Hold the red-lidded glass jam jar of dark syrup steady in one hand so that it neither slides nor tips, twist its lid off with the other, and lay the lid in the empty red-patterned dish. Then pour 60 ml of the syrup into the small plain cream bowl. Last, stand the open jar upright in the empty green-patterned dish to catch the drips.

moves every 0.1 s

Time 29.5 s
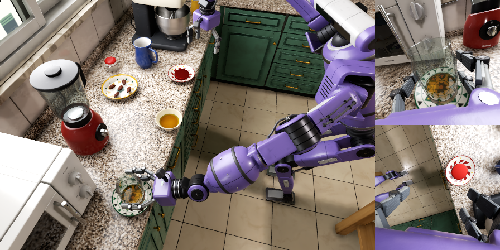C552 R518667499500600500431500572128e591604541 L447702338404526508508500600106e575641353

hold
hold
hold
hold
hold
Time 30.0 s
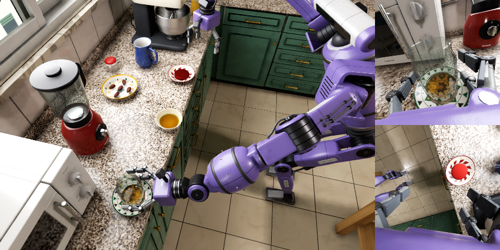C552 R518667499500600500431500572128e591604541 L447702338404526508508500600106e575641353

L500501500
hold
hold
hold
L503499500500500500508
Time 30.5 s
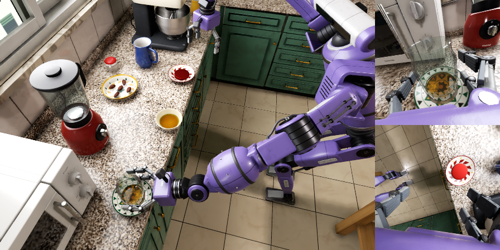C552 R518667499500600500431500572128e591604541 L447702338404526508508500600107e575641353

L508497499500500500512
L514495498
L520492498500500500515
L526488498
L531485498500500500503
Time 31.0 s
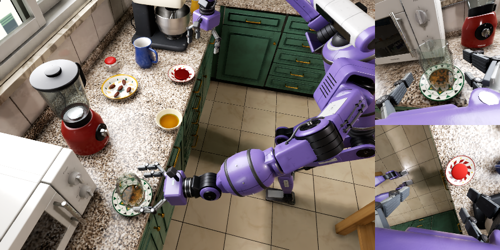C552 R518667499500600500431500572128e591604541 L458698337404526507507501600124e585635344

L534481498
L535478498
L532478499
L528480500
L521484500
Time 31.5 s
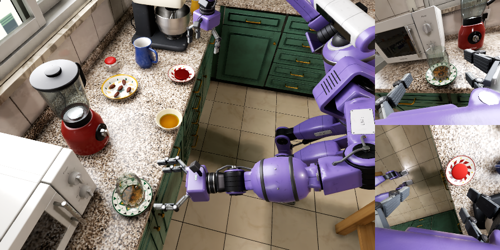C552 R518667499500600500431500572128e591604541 L475687336404526507507500600126e610637327

L513489500
L506494500
hold
hold
hold
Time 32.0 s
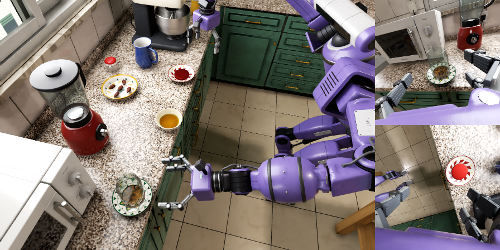C552 R518667499500600500431500572128e591604541 L477685336404526507508500600126e615637325

hold
hold
hold
hold
hold
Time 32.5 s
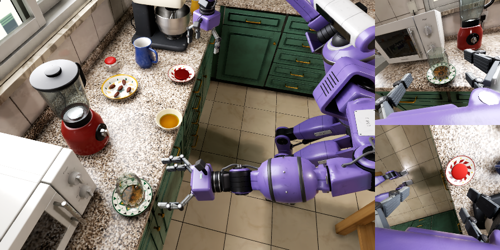C552 R518667499500600500431500572128e591604541 L477685336404526507508500600126e615637325

hold
hold
hold
hold
hold
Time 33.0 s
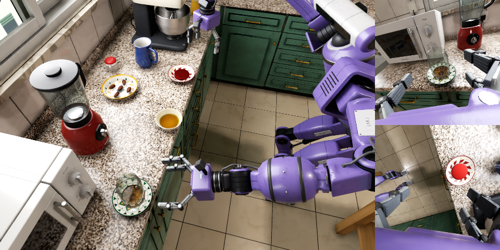C552 R518667499500600500431500572128e591604541 L477685336404526507508500600126e615637325

hold
hold
hold
hold
hold
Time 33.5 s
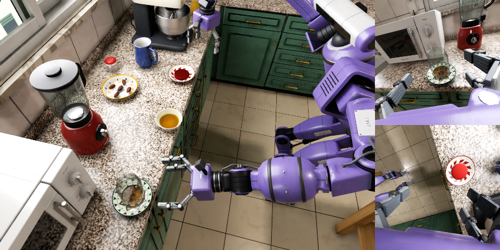C552 R518667499500600500431500572128e591604541 L477685336404526507508500600126e615637325

done
